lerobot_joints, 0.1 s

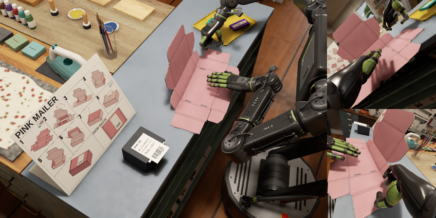R joints 61 67 -69 102 107 -50 -14, 456 -226 911, -19 29 -94, 74 67 6, 29, tips 16 17 107, 16 77 108, 6 44 74, -10 40 66, -21 39 60. L joints 48 18 -92 131 -7 -101 80, 341 -35 865, 29 -7 -95, -92 25 -30, 29, tips 55 -104 74, 27 -143 97, 5 -154 102, -18 -145 98, -40 -123 85. Torso joints 409. Base. Camera 341 941 1955, 18 -59 -79, -96 -28 -1
{"right_j1.pos": 60.9, "right_j2.pos": 67.0, "right_j3.pos": -68.6, "right_j4.pos": 101.7, "right_j5.pos": 106.7, "right_j6.pos": -50.4, "right_j7.pos": -13.9, "right_grip.pos": 30, "right_thumb_x.pos": 16.1, "right_thumb_y.pos": 16.8, "right_thumb_z.pos": 106.8, "right_index_x.pos": 16.3, "right_index_y.pos": 77.1, "right_index_z.pos": 107.5, "right_middle_x.pos": 6.1, "right_middle_y.pos": 43.6, "right_middle_z.pos": 74.1, "right_ring_x.pos": -9.8, "right_ring_y.pos": 40.1, "right_ring_z.pos": 66.3, "right_little_x.pos": -21.5, "right_little_y.pos": 39.0, "right_little_z.pos": 59.6, "left_j1.pos": 47.8, "left_j2.pos": 18.1, "left_j3.pos": -91.8, "left_j4.pos": 131.4, "left_j5.pos": -6.9, "left_j6.pos": -101.1, "left_j7.pos": 79.9, "left_grip.pos": 31, "left_thumb_x.pos": 55.2, "left_thumb_y.pos": -103.8, "left_thumb_z.pos": 74.1, "left_index_x.pos": 27.1, "left_index_y.pos": -142.9, "left_index_z.pos": 97.4, "left_middle_x.pos": 4.6, "left_middle_y.pos": -153.6, "left_middle_z.pos": 102.0, "left_ring_x.pos": -17.6, "left_ring_y.pos": -145.0, "left_ring_z.pos": 97.6, "left_little_x.pos": -39.8, "left_little_y.pos": -122.5, "left_little_z.pos": 85.4, "t1.pos": 409.1, "forward.pos": 0.0, "left.pos": 0.0, "turn_left.pos": 0.0}

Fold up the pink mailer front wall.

{"right_j1.pos": 63.8, "right_j2.pos": 65.6, "right_j3.pos": -70.7, "right_j4.pos": 106.6, "right_j5.pos": 101.2, "right_j6.pos": -52.8, "right_j7.pos": -13.5, "right_grip.pos": 30, "right_thumb_x.pos": 16.1, "right_thumb_y.pos": 16.9, "right_thumb_z.pos": 106.8, "right_index_x.pos": 16.3, "right_index_y.pos": 77.1, "right_index_z.pos": 107.5, "right_middle_x.pos": 6.1, "right_middle_y.pos": 43.6, "right_middle_z.pos": 74.2, "right_ring_x.pos": -9.9, "right_ring_y.pos": 40.1, "right_ring_z.pos": 66.4, "right_little_x.pos": -21.2, "right_little_y.pos": 39.0, "right_little_z.pos": 60.0, "left_j1.pos": 47.8, "left_j2.pos": 19.9, "left_j3.pos": -92.1, "left_j4.pos": 132.8, "left_j5.pos": -8.2, "left_j6.pos": -100.7, "left_j7.pos": 80.1, "left_grip.pos": 30, "left_thumb_x.pos": 55.3, "left_thumb_y.pos": -103.8, "left_thumb_z.pos": 74.1, "left_index_x.pos": 27.0, "left_index_y.pos": -142.3, "left_index_z.pos": 98.0, "left_middle_x.pos": 4.3, "left_middle_y.pos": -152.9, "left_middle_z.pos": 102.3, "left_ring_x.pos": -17.5, "left_ring_y.pos": -144.4, "left_ring_z.pos": 97.8, "left_little_x.pos": -39.8, "left_little_y.pos": -122.7, "left_little_z.pos": 85.3, "t1.pos": 409.1, "forward.pos": -0.1, "left.pos": 0.0, "turn_left.pos": 0.0}
